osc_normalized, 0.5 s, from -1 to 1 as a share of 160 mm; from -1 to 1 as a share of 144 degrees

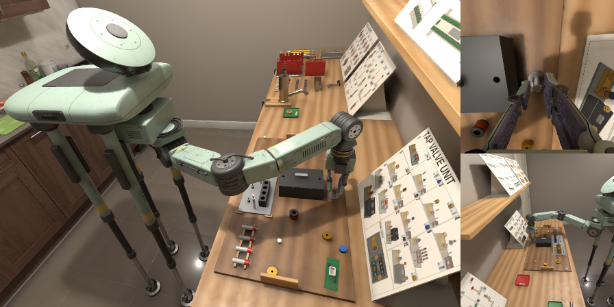R 829 -4 59, 0 0 -100, 100 -1 0, 22. Base. Camera 723 -694 727, -28 75 -60, 96 26 -12

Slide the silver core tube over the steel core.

[0.000, 0.000, -0.053, 0.000, 0.000, 0.000, 0.85, 0.000, 0.000, 0.000]
